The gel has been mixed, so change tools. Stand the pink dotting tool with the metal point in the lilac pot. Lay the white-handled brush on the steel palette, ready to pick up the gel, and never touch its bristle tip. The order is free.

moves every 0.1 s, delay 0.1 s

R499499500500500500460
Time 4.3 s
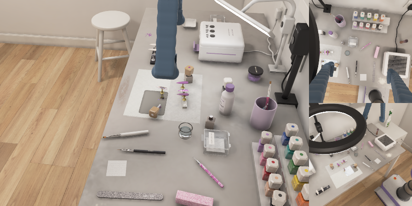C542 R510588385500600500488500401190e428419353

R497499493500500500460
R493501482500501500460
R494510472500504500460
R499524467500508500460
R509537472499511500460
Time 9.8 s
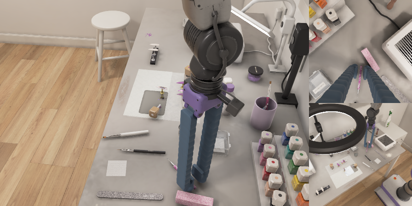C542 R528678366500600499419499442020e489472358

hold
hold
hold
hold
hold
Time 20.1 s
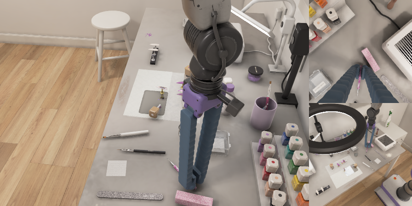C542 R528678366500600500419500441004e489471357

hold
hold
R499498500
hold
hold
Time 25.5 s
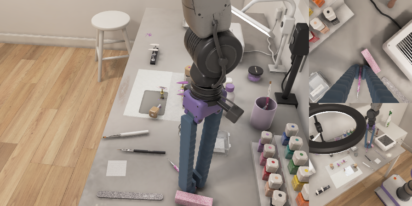C542 R528681365500600500418500442008e491474357

hold
hold
hold
hold
hold
hold
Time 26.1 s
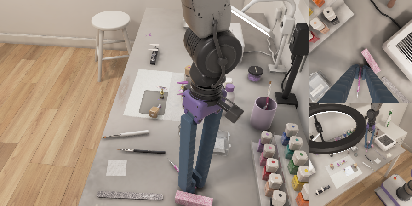C542 R528681365500600500418500442008e491474357

R499498500500500499503
R499498500500500499503
R499498500500500500503
R499500500500500500496
R499501500500500500489
hold
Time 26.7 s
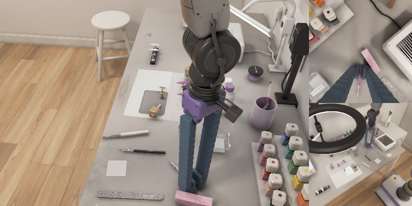C542 R528681365501600500418501442004e490474357

hold
hold
hold
hold
R501490502500498499500
R504478505500496498500
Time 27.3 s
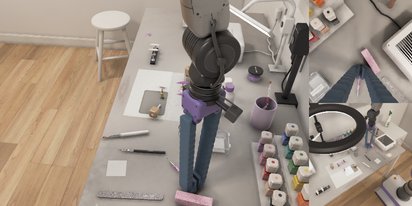C542 R528680365501600500418500442000e490474357

R498500500500500500500
hold
hold
hold
R500499500
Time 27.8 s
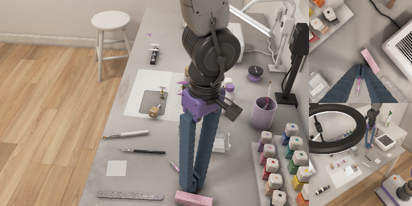C542 R528680365501600499419500442000e490473357

R500499500500500500510
R500497500500500500503
R500497500501499500500
R499499500
R499502500
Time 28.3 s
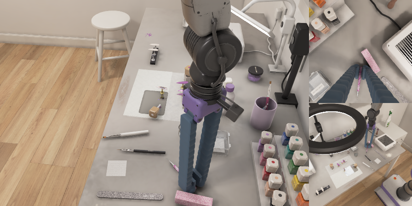C542 R528680365500600500419500441008e490473357

R499504500
R499504500
R499498500
hold
hold
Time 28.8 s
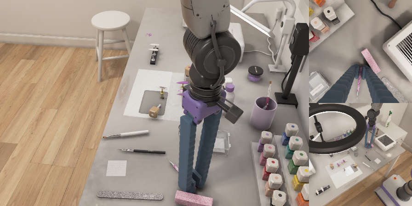C542 R528681365500600500419501441008e490474357

hold
hold
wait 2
R500498500500500500503
R500498500500500500503
R499499500500500500497
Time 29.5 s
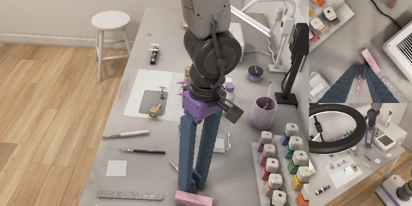C542 R528681365500600500419500441011e491474357

R499500500
R499500500500500500489
hold
R500501500
hold
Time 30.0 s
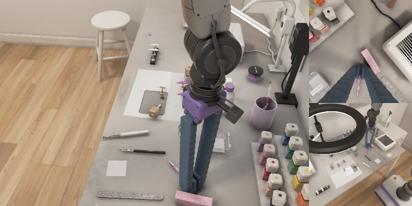C542 R528681365500600500419500441001e491474356

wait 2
R500500500
R500498500
R500497500
R499499500
hold
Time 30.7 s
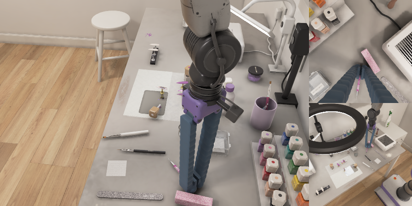C542 R528680365500600500419500441000e490474357

hold
hold
hold
R499499500500500500503
R499498500
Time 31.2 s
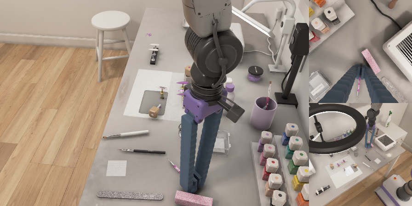C542 R528680365500600500419500441000e490474357

R498497501
R498498501
R499501501
R500504500
R500504500
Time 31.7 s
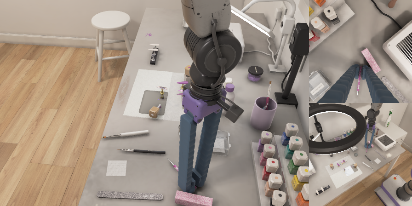C542 R528681365500600500419500441008e490474357

R499498500
hold
hold
hold
hold
hold
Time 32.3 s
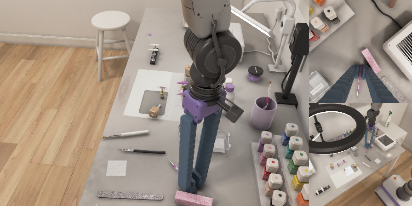C542 R528681365500600500419500441008e491474357

R499500500
R499500500500500500492
hold
hold
R499501500
hold
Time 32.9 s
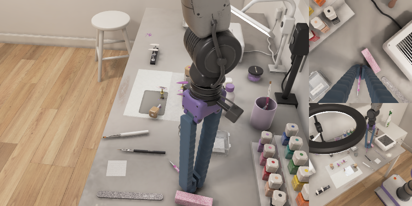C542 R528681365500600500419500441001e491474357

hold
hold
hold
R500501500500500500508
hold
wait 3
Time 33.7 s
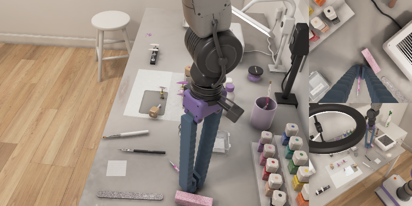C542 R528681365500600500419500441002e491474357

hold
R499500500
R499499500
R499497500
R500495500
R500492500
R499490500
R499492500
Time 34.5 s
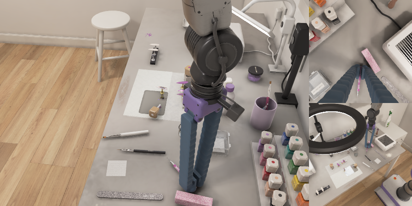C542 R528679365500600500419500441002e490473357

hold
hold
hold
R500491502500499499500
R503483504500498498500
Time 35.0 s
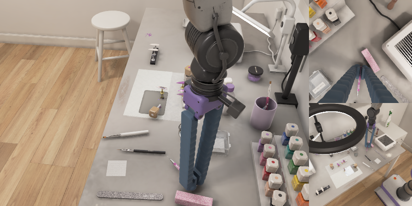C542 R528678365500600500419500441002e489472356

R506479507500495496500
R510479510500491494500
R515481512501488492500
R517482514501486491500
R518484516501485490500
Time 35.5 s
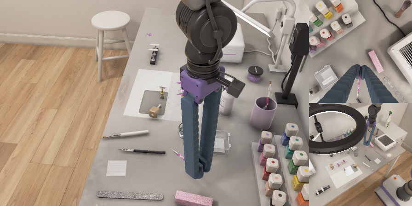C542 R533669369509600501427507432002e483464358

R519485518501485489500
R519485518501486489500
R519485518502486489500
R519486519501486489500
R519486520501486489500
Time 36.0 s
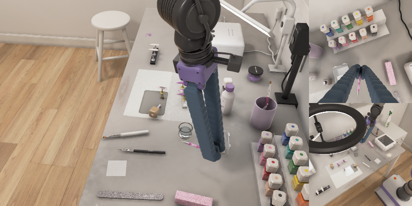C542 R543661378526596508451520415002e478458360

R520485520501486489500
R520485521502486488500
R520485521502486488500
R519485521501486488500
R519485521501486487500
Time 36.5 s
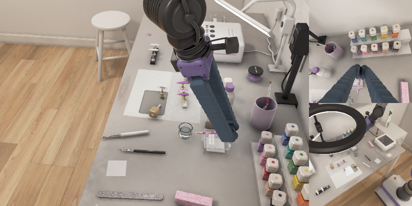C542 R554654389542589518479528406002e477457361

R519484522502486487500
R519484522502487487500
R519483521502487487500
R519483522502488486500
R518483522502488486500
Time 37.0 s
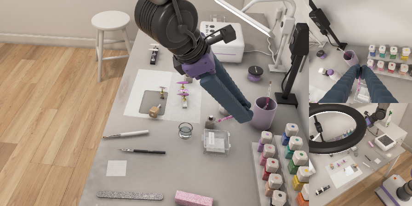C542 R565646401555578531510530405002e479460361

R518482522502488486500
R518481522503488485500
R518481521503489485500
R517481522503490484500
R516481522503490484500
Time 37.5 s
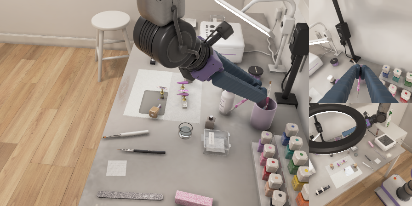C542 R575637413565561545537527411002e485466359

R515481521503490484500
R514482520503491483500
R514483519503492483500
R513484518503492483500
R512485517503493483500
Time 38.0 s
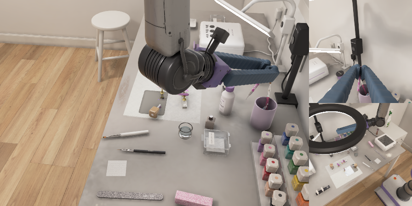C542 R583628424571540558558516420002e493479359

R509487515503494484500
R506491512503495486500
R503497508502496489500
R502502505502498492500
R501502503501499496500
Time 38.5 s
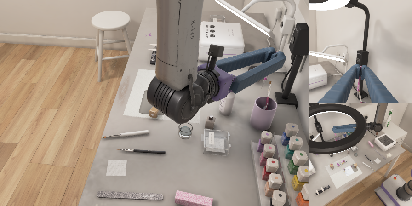C542 R588623431572520567568502427002e501495358

hold
hold
hold
R497504496
R495509492501500499500
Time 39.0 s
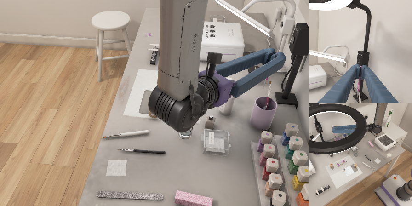C542 R589624432572517568569500427002e502499358

R495516492
R497521495
R497524497
R496525497
R496526498
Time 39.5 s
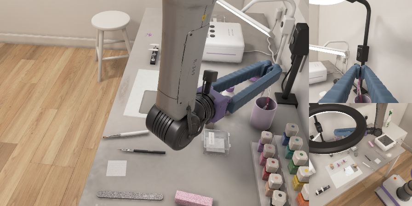C542 R587635428572515568569500427002e507513356

R497526499
R497525499
R497524498
R498521499499501501500
R499517501497500502500
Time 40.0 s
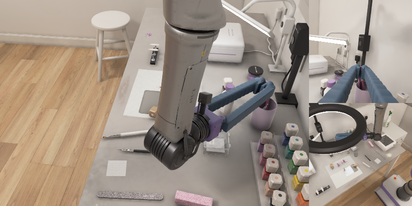C542 R586649428572515568569500427002e510525356

R502509503496500504500
R504502504495500505500
R503499504495500505500
R502498503496500504500
hold
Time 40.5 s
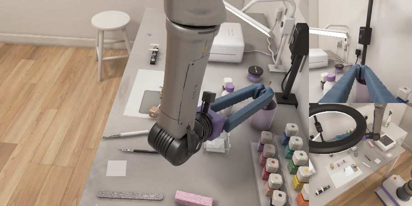C542 R587654429571523567569500427002e509521358

R500498500499500501510
R499498500500500500509
R499498500500500500500
hold
hold
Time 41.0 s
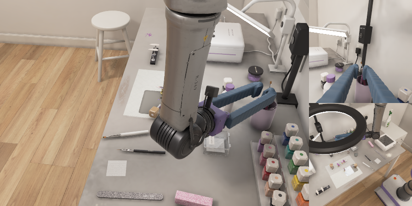C542 R588654429570526566569500427015e508518358

hold
R491492494
R481486487499501501500
R468483483497503503500
R458485484495504505508
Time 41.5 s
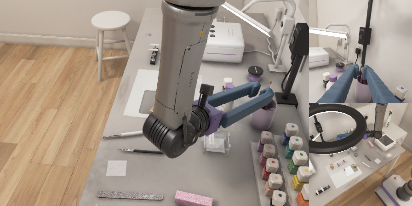C542 R580650424571529564567500426015e506511357

R451491488493506507500
R447498492492508510500
R445504497491509512500
R445508497491509512500
R445511496491509513500
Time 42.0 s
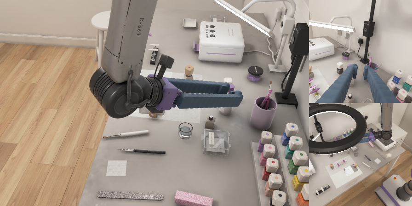C542 R556649420572547551557500418023e497494370

R446513497491510513500
R445513497491510514500
R445513497492510514500
R446514496493510514500
R446515497493510514500
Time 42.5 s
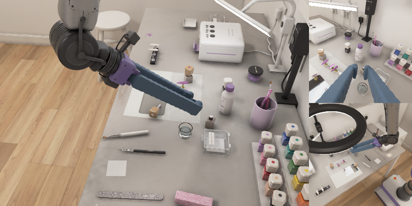C542 R525657418564571529541500409023e474477399

R446514497494510513500
R445514495495510513500
R446514494495509512500
R448513492496508511500
R450513492497507510500
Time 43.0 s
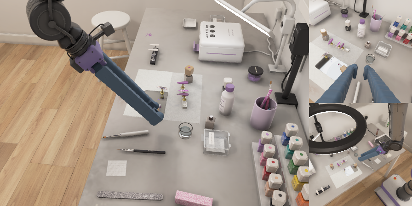C542 R499665416553583515527500404023e458471413

R455515491498506508500
R467517493498504506500
R480517495499502504500
R491510498
hold
